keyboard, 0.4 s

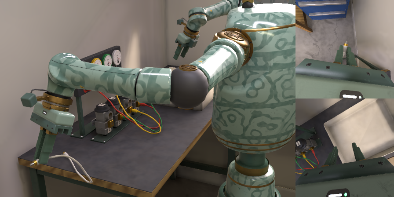R 135 390 1641, -36 88 32, 67 0 75, 45. L -269 408 740, -31 90 -29, -70 -1 72, 12. Camera 628, -1 34 94, 100 4 0

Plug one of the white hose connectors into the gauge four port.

L> d23 r3 w63 e5 x6
